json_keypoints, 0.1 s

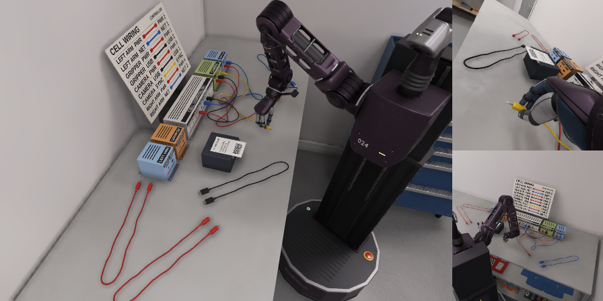R 161 -387 53, 2 17 -99, 99 -12 0, 6, tips 13 30 104, 21 48 105, 5 49 105, -8 33 50, -18 33 45. Base. Camera 857 146 831, -46 -50 -73, -74 67 0
{"arm": {"points": [158.5, -407.3, 171.6, 148.0, -385.4, 53.4, 173.6, -388.5, 53.4], "thumb": [12.8, 29.9, 104.4], "index": [20.8, 47.8, 105.4], "middle": [4.8, 48.8, 104.9], "ring": [-8.2, 33.5, 49.9], "little": [-17.8, 33.4, 44.5]}, "base": [0.0, 0.0, 0.000]}

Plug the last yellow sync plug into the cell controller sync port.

{"arm": {"points": [145.5, -453.2, 195.3, 142.5, -430.4, 77.1, 161.5, -436.9, 77.1], "thumb": [14.6, 42.9, 100.1], "index": [19.0, 40.9, 102.9], "middle": [4.7, 43.2, 102.2], "ring": [-8.2, 34.5, 47.9], "little": [-17.8, 34.4, 43.5]}, "base": [0.0, 0.1, 0.000]}
